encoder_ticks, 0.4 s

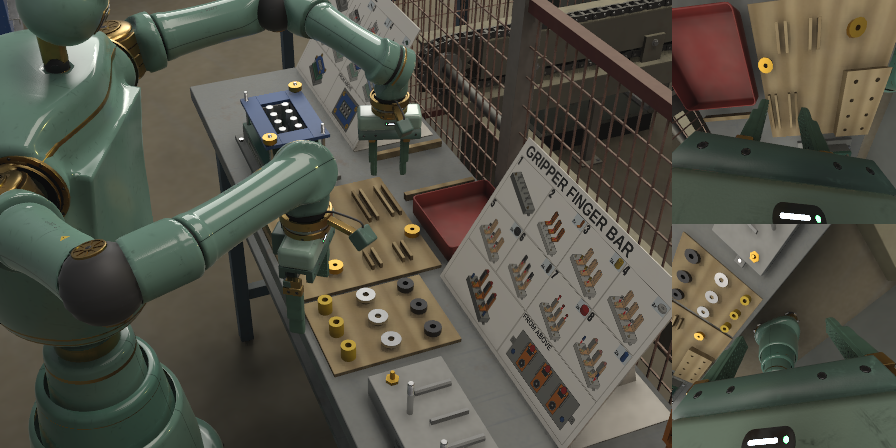R joints 121 49 -104 104 -110 110 -152, 472 -246 220, 0 -1 -100, -17 -98 1, 110. L joints 105 33 -101 79 130 -102 -7, 564 203 138, 0 0 -100, -99 -11 0, 42. Torso joints 326. Base. Camera 607 -1144 1041, -8 79 -61, 100 9 -2
3420,2605,866,3232,794,3303,314,110,3245,2424,901,2952,3523,886,1972,42,326,0,0,2048

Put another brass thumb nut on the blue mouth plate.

3422,2606,866,3233,795,3304,313,110,3161,2293,861,2734,3465,999,2042,42,325,0,0,2048
